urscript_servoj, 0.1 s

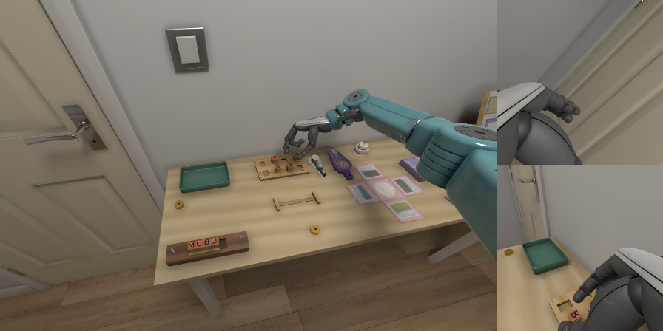R joints 87 37 -87 40 142 -75 -37, 593 -244 102, -43 50 -75, 76 65 0, 15, tips 15 26 124, 16 69 125, 7 43 74. L joints 53 101 18 140 63 -99 155, 376 425 544, 99 -7 -10, -6 -99 10, 96, tips 15 12 123, 21 -106 124, 4 -106 125. Torso joints 265. Base. Head -11 44. Camera 165 -16 503, 70 -14 -70, -20 -98 0
servoj([1.5187, 0.6516, -1.5189, 0.6916, 2.4715, -1.3157, -0.6395]) # right
rq_move(214) # right
set_thumb([0.015, 0.026, 0.124]) # right
set_index([0.016, 0.069, 0.125]) # right
set_middle([0.007, 0.043, 0.074]) # right
servoj([0.9256, 1.7583, 0.3070, 2.4397, 1.0949, -1.7232, 2.6986]) # left
rq_move(0) # left
set_thumb([0.015, 0.012, 0.123]) # left
set_index([0.021, -0.106, 0.124]) # left
set_middle([0.004, -0.106, 0.125]) # left
set_torso([0.265])
set_base([0.000, 0.000, 0.0000])
set_head([-0.1963, 0.7761])

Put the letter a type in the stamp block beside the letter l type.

servoj([1.4025, 0.7276, -1.3476, 0.6737, 2.4436, -1.1475, -0.4665]) # right
rq_move(215) # right
set_thumb([0.015, 0.025, 0.124]) # right
set_index([0.016, 0.068, 0.125]) # right
set_middle([0.006, 0.043, 0.074]) # right
servoj([0.9243, 1.7605, 0.3078, 2.4380, 1.0953, -1.7217, 2.6992]) # left
set_head([-0.1951, 0.7757])
